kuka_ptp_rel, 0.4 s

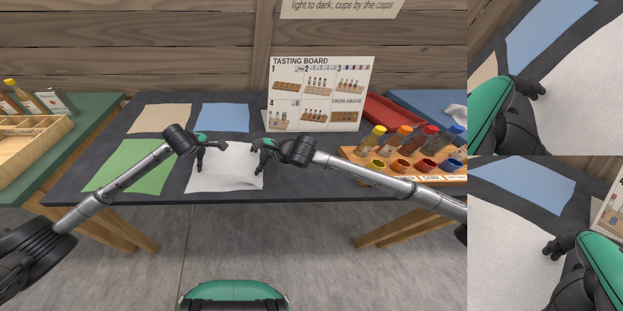R joints 60 51 -69 115 -148 55 -106, 531 -81 19, 9 33 -94, 99 2 10, 87, tips 15 -5 124, 23 97 126, 6 97 125, -10 40 66, -21 39 60. L joints 45 34 -47 110 18 -80 46, 553 118 18, 10 5 -99, -99 6 -9, 96, tips 15 12 123, 23 -106 124, 6 -107 125, -10 -40 66, -21 -39 60. Torso joints 220. Base. Head 0 38. Camera 152 0 449, 68 0 -73, 0 -100 0

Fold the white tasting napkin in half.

R: PTP_REL {A1 0.35, A2 -0.63, A3 -0.01, A4 -1.33, A5 0.51, A6 -0.41, A7 -0.69}
R: GRIP(73.8)
R: SET_thumb({thumb_x -0.5, thumb_y 1.4, thumb_z -0.3})
L: PTP_REL {A1 0.57, A2 -0.60, A3 -0.01, A4 -1.39, A5 0.15, A6 0.48, A7 -0.51}
L: SET_thumb({thumb_x -1.0, thumb_y 0.6, thumb_z -0.4})
